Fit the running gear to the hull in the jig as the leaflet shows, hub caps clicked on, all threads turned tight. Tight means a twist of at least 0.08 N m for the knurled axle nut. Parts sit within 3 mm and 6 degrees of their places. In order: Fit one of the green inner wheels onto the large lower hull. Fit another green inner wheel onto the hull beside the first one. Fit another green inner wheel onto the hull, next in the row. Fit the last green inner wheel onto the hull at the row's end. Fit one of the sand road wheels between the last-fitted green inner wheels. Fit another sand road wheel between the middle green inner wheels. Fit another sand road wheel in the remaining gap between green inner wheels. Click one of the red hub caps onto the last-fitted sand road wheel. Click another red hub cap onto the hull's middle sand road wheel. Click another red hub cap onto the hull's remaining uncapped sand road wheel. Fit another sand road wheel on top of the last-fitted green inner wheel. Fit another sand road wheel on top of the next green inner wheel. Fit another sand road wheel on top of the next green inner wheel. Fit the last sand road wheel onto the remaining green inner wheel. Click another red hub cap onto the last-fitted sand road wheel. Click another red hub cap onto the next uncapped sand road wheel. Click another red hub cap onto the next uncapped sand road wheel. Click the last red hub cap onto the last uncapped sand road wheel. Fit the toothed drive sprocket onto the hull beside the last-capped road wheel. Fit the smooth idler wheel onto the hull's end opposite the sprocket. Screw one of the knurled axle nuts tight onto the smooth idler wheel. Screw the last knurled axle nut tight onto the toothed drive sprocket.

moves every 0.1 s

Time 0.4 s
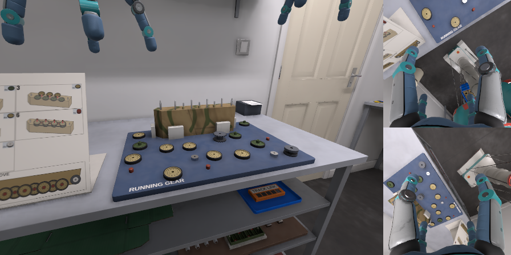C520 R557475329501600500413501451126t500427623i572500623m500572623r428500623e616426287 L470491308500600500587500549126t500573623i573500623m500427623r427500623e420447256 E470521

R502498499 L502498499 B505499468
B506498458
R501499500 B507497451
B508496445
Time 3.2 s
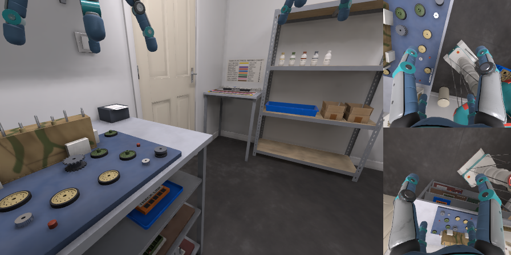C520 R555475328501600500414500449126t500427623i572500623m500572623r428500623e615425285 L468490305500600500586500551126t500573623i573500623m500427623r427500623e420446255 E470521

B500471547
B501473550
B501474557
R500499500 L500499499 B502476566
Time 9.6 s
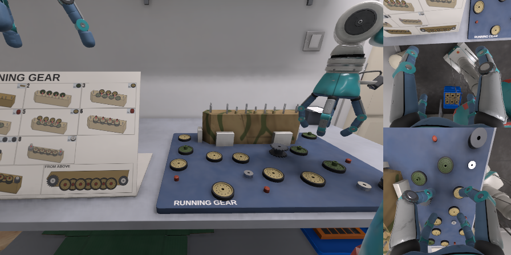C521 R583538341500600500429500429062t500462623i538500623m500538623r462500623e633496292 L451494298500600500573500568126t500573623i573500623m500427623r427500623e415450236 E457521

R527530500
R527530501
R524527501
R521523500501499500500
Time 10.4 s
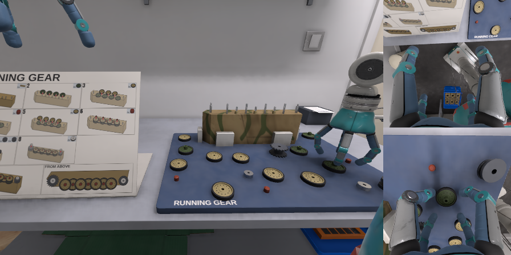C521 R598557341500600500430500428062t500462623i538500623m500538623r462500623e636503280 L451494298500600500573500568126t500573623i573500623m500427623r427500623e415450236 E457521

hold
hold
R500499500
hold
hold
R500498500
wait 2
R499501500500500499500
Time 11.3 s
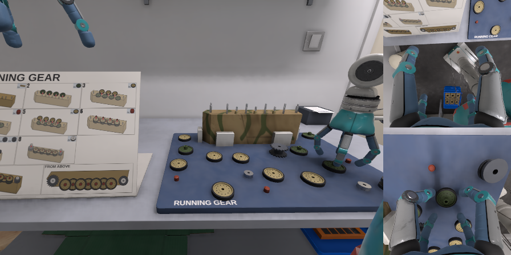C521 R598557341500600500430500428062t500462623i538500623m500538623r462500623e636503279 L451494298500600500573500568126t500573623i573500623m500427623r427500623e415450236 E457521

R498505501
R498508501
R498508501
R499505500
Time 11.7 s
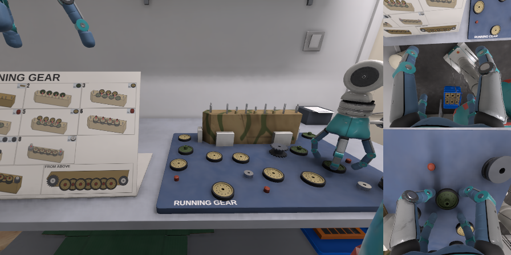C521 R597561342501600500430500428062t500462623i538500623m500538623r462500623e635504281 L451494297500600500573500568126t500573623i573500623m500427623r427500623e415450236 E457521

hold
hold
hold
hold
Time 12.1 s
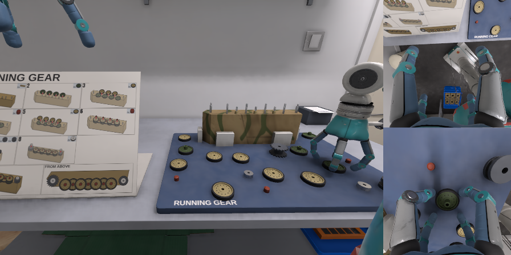C521 R597561342500600500430500428062t500462623i538500623m500538623r462500623e635504281 L451494298500600500573500568126t500573623i573500623m500427623r427500623e415450236 E457521

hold
R500501500
R500504500
R500505500
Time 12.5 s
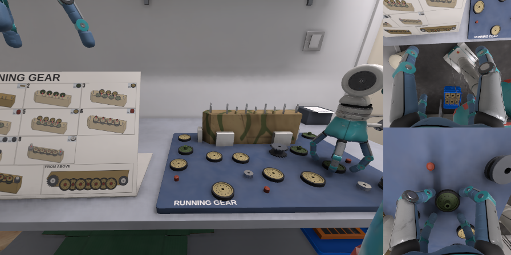C521 R597563342501600500430500428062t500462623i538500623m500538623r462500623e635505281 L451494298500600500573500568126t500573623i573500623m500427623r427500623e415450236 E457521

R500504499
R500504499
R500504500
R501504500
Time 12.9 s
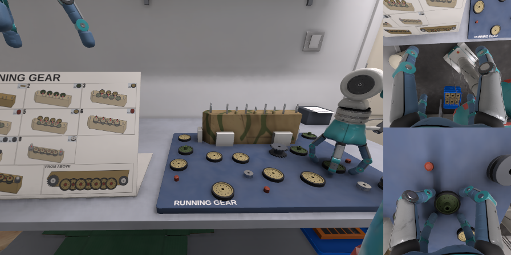C521 R597564342500600500430500428062t500462623i538500623m500538623r462500623e634506281 L451494297500600500573500568126t500573623i573500623m500427623r427500623e415450236 E457521

R501499500
hold
hold
R500499499
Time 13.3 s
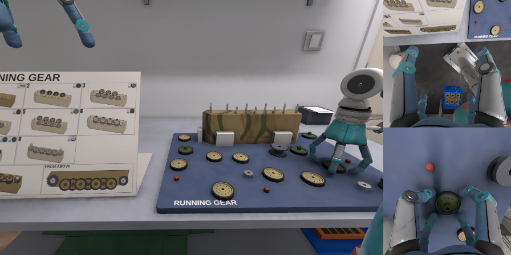C521 R597564342500600500430500428062t500462623i538500623m500538623r462500623e634506281 L451494297500600500573500568126t500573623i573500623m500427623r427500623e415450236 E457521

hold
hold
hold
Rt500504500i495500500m500495500r505500500
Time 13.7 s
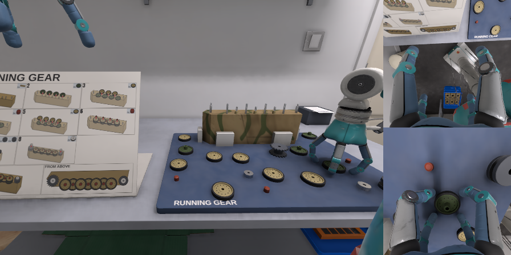C521 R597564342500600500430500428062t500462623i538500623m500538623r462500623e634506280 L451494298500600500573500568126t500573623i573500623m500427623r427500623e415450236 E457521

hold
Rt500505500i495500500m500495500r505500500
Rt500504500i495500500m500495500r505500500
Rt500504500i495500500m500495500r505500500
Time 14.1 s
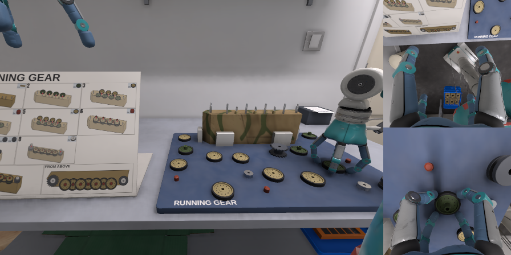C521 R597564342500600500430500428052t500468623i533500623m500533623r467500623e634506280 L451494298500600500573500568126t500573623i573500623m500427623r427500623e415450236 E457521

Rt500504500i495500500m500495500r505500500
Rt500504500i495500500m500495500r505500500
Rt500501500i499500500m500499500r501500500
Rt500504499i493500498m500493498r507500498
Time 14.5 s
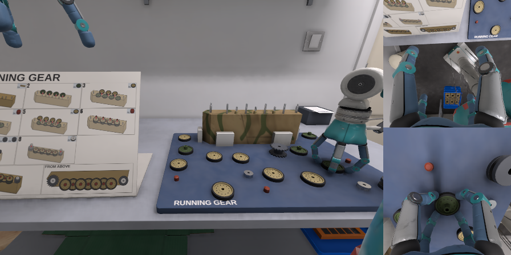C521 R597564342500600500430500428046t500470623i530500623m500530623r470500623e634506280 L451494298500600500573500568126t500573623i573500623m500427623r427500623e415450236 E457521

Rt500508497i487500496m500488496r512500496
Rt500511496i484500494m500484494r516500494
R500498500m500485495r515500495
Rt500509497
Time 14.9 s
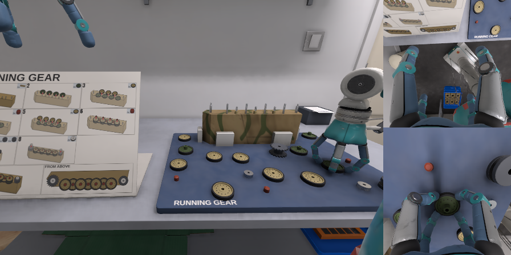C521 R597564342500600500430500428044t500471623i528500623m500528623r471500623e634506281 L451494298500600500573500568126t500573623i573500623m500427623r427500623e415450236 E457521

Ri486500495
hold
hold
hold
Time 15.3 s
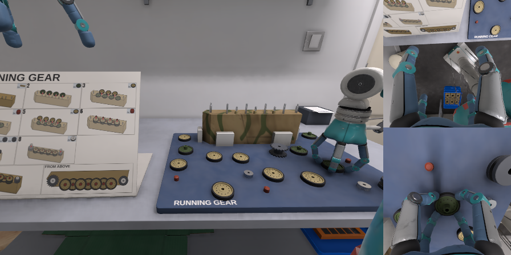C521 R597564342500600500430500428044t500471623i528500623m500528623r471500623e634505281 L451494298500600500573500568126t500573623i573500623m500427623r427500623e415450236 E457521

hold
hold
hold
R500494499
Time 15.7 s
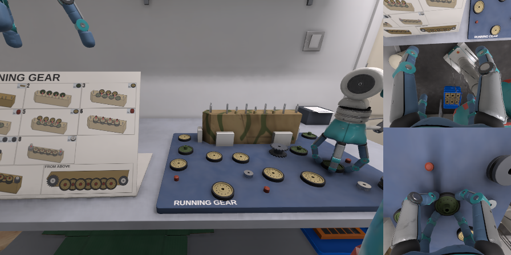C521 R597564342500600500430500428044t500471623i528500623m500528623r471500623e634505281 L451494298500600500573500568126t500573623i573500623m500427623r427500623e415450236 E457521

R500488501
R497480506
R494474512
R490468521
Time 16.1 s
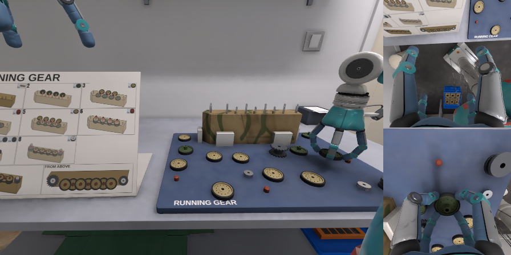C521 R595555346501600500430500428044t500471623i528500623m500528623r471500623e634503284 L451494298500600500573500568126t500573623i573500623m500427623r427500623e415450236 E457521

R486465527
R485465529
R485465530
R485464529
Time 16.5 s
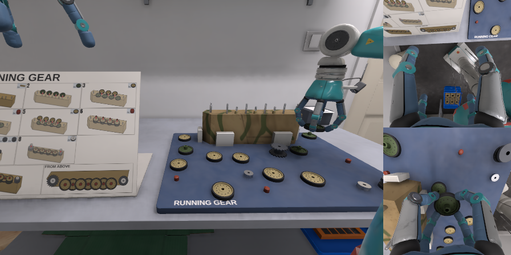C521 R588539359501600500430500428044t500471623i528500623m500528623r471500623e630496299 L451494297500600500573500568126t500573623i573500623m500427623r427500623e415450236 E457521

R486464529e488466531
R485466530e486460530
R485469531e483467529
R485478529
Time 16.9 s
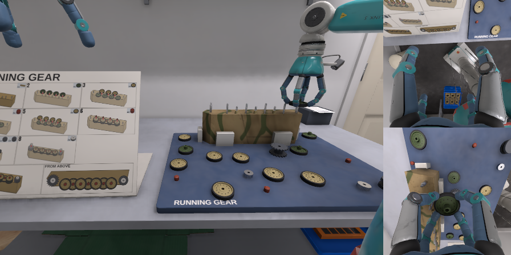C521 R581526372501600500430500428044t500471623i528500623m500528623r471500623e624481312 L451494298500600500573500568126t500573623i573500623m500427623r427500623e415450236 E457521

R487486526
R491493519
R495496512
R498500506
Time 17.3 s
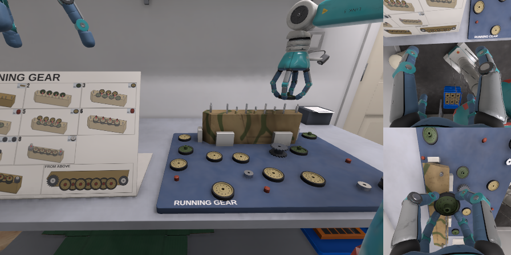C521 R578523379501600499430500428044t500471623i528500623m500528623r472500623e617473319 L451494298500600500573500568126t500573623i573500623m500427623r427500623e415450236 E457521

R500503502
R500503499
R500502499
hold
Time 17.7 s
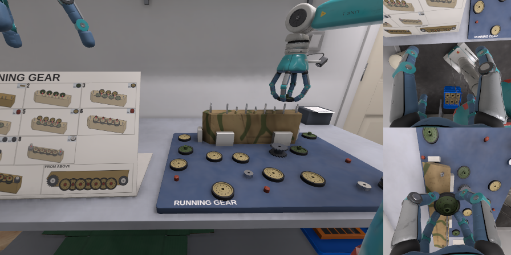C521 R577525380500600500430500428044t500471623i528500623m500528623r472500623e617474320 L451494298500600500573500568126t500573623i573500623m500427623r427500623e415450236 E457521

hold
hold
hold
hold
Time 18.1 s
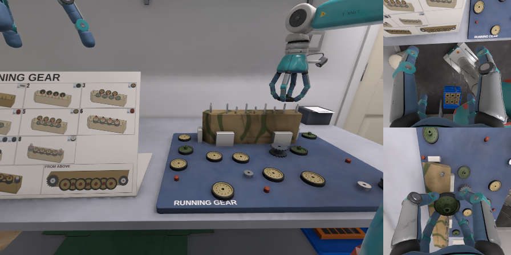C521 R577525380500600500430500428044t500471623i528500623m500528623r472500623e617474320 L451494298500600500573500568126t500573623i573500623m500427623r427500623e415450236 E457521

R501499499
hold
hold
R500498499
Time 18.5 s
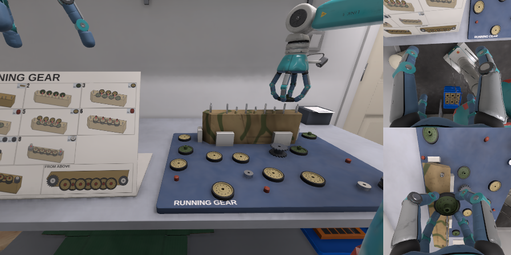C521 R577525380500600500430500428044t500471623i528500623m500528623r472500623e617474319 L451494298500600500573500568126t500573623i573500623m500427623r427500623e415450236 E457521

hold
R501499499
R501501499
R501503498
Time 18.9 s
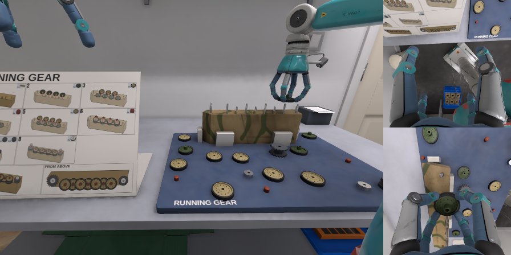C521 R577526380500600500430500428044t500471623i528500623m500528623r472500623e617474319 L451494298500600500573500568126t500573623i573500623m500427623r427500623e415450236 E457521

R500504499
R500504499
R500504500
R501504499
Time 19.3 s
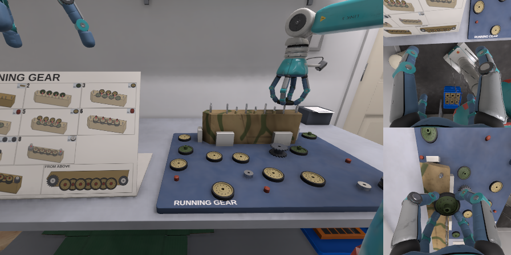C521 R577528380500600500430500428044t500471623i528500623m500528623r472500623e617475319 L451494298500600500573500568126t500573623i573500623m500427623r427500623e415450236 E457521

R501504499
R500505499
R500504499
R501504499
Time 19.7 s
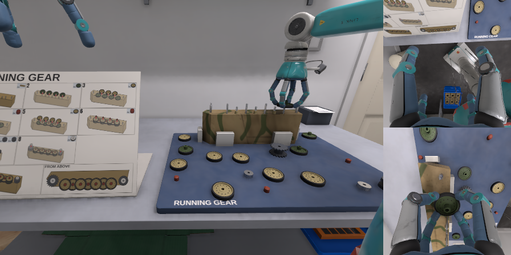C521 R577530379500600500430500428044t500471623i528500623m500528623r471500623e617476319 L451494298500600500573500568126t500573623i573500623m500427623r427500623e415450236 E457521

R501505499
R500504500
R500504500
R501504499
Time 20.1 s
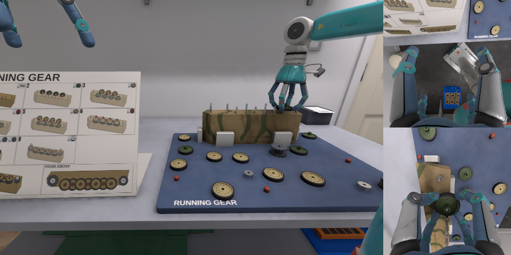C521 R577533380500600500430500428044t500471623i528500623m500528623r471500623e617477319 L451494298500600500573500568126t500573623i573500623m500427623r427500623e415450236 E457521

R501504499
R501504499
R501505499
R500505499
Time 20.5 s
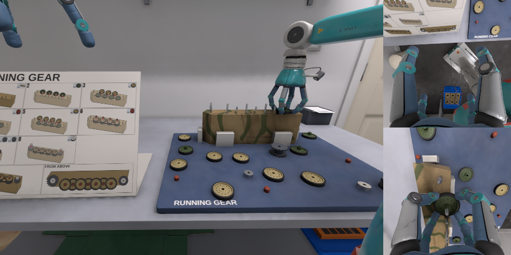C521 R578535379500600500430500428044t500471623i528500623m500528623r471500623e618478319 L451494298500600500573500568126t500573623i573500623m500427623r427500623e415450236 E457521

R500504500
R501504500
R501502499
R501499499
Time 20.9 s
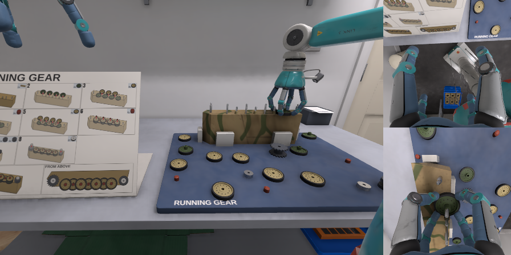C521 R577536380500600500430500428044t500471623i528500623m500528623r472500623e618478320 L451494298500600500573500568126t500573623i573500623m500427623r427500623e415450236 E457521

hold
hold
hold
hold
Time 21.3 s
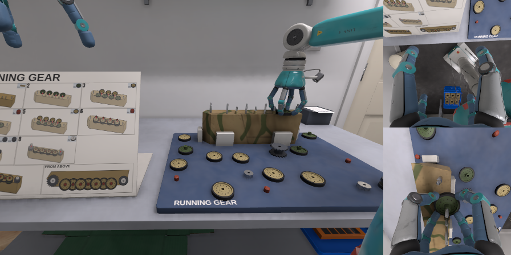C521 R578536380500600500430500428044t500471623i528500623m500528623r472500623e617478319 L451494298500600500573500568126t500573623i573500623m500427623r427500623e415450236 E457521

hold
R501498499t500507498i489499497m500489497r511499497
Rt500502499i496500499m500496499r504500499
R500498499t500499500i501500500m500501500r499500500
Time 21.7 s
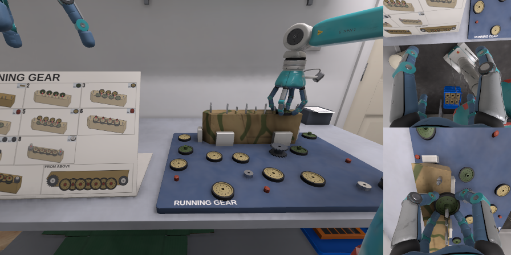C521 R578536379500600500430500428045t500471623i529500623m500529623r471500623e618478319 L451494298500600500573500568126t500573623i573500623m500427623r427500623e415450236 E457521

R500497499t500498500i502500500m500502500r498500500
R501493499t500497500i503500500m500503500r497500500
R502487500t500496500i504500500m500504500r496500500
R507479502t500494500i507500500m500507500r493500500
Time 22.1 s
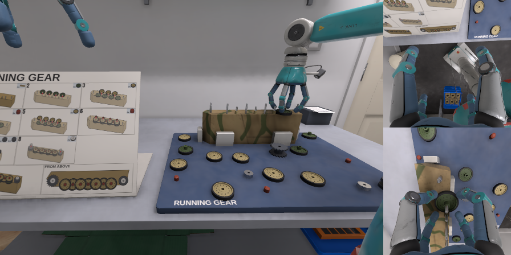C521 R578532380500600500431500428053t500466623i533500623m500533623r467500623e618477319 L451494297500600500573500568126t500573623i573500623m500427623r427500623e415450236 E457521

R515474505t500495500
R528478510500501499500
R540488514i502500500m500502500
R546499516
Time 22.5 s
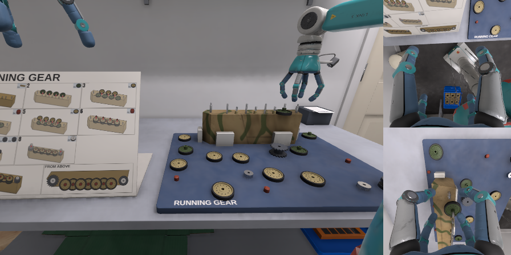C521 R592525385501600500430500429062t500462623i538500623m500538623r462500623e618475318 L451494298500600500573500568126t500573623i573500623m500427623r427500623e415450236 E457521

R545508516
R537522513
R529536510
R524543508
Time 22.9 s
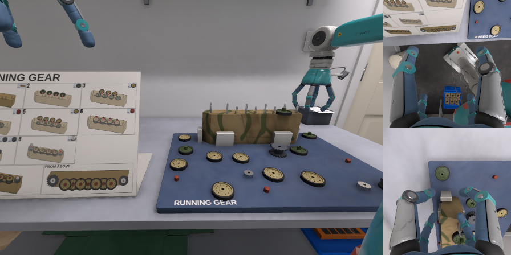C521 R606535390500600499430500429062t500462623i538500623m500538623r462500623e618479319 L451494298500600500573500568126t500573623i573500623m500427623r427500623e415450236 E457521

R522543507
R519539506
R515533505
R511525503
